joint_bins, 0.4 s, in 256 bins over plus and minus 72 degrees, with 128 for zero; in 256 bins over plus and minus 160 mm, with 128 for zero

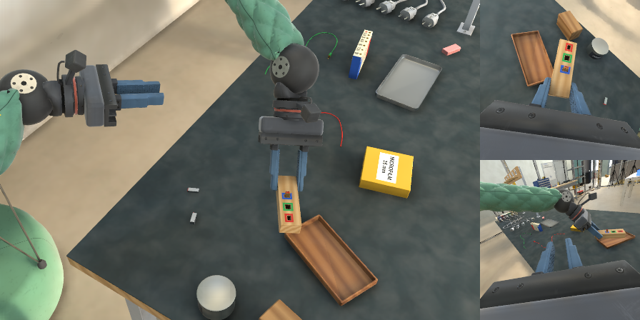R joints 76 28 -81 124 12 -54 -110, 709 179 241, 70 69 -20, 70 -71 0, 22. L joints 103 42 -118 82 135 -40 135, 960 205 104, 25 -61 -75, -89 -45 6, 36. Torso joints 583. Camera 1134 -367 811, -29 61 -74, 90 44 2

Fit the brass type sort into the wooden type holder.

128 128 128 128 128 128 128 52 143 102 88 123 121 166 187 0 128
